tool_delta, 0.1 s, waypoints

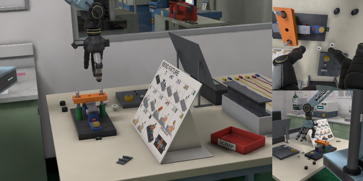R -195 455 1888, 0 100 -1, -24 0 97, 75, tips 0 -53 176, 30 124 157, 0 46 178, -30 125 156. Base. Camera 642, -1 27 96, 100 4 0

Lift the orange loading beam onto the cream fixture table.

R512475492500500500496t500501500i500500500m500497499r500499501 B500500500
